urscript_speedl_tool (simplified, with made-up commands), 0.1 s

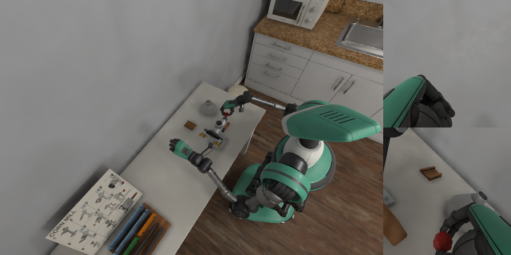R 151 1187 808, -8 99 -7, -96 -6 27, 25, tips 15 25 124, 24 66 126, 6 65 125, -10 42 56, -22 42 51. L -183 922 466, -61 52 60, 52 83 -20, 0, tips 21 -44 80, 17 -48 124, 6 -44 75, -10 -40 66, -22 -39 59. Base. Camera 1257, -8 86 51, 100 9 0

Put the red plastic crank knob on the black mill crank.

right: speedl(in_tool([0.016, -0.035, -0.066, -0.34, 0.57, 0.15]), a=5)
right: rq_move(227)
right: set_thumb([0.000, 0.000, 0.000])
right: set_index([0.000, 0.000, 0.000])
right: set_middle([0.000, 0.000, 0.000])
right: set_ring([0.000, 0.000, 0.000])
right: set_little([0.000, 0.000, 0.000])
left: speedl(in_tool([0.000, 0.000, 0.000, 0.00, 0.00, 0.00]), a=5)
left: rq_move(255)
left: set_thumb([0.000, 0.000, 0.000])
left: set_index([0.000, 0.000, 0.000])
left: set_middle([0.000, 0.000, 0.000])
left: set_ring([0.000, 0.000, 0.000])
left: set_little([0.000, 0.000, 0.000])
set_base([0.000, 0.000, 0.00])
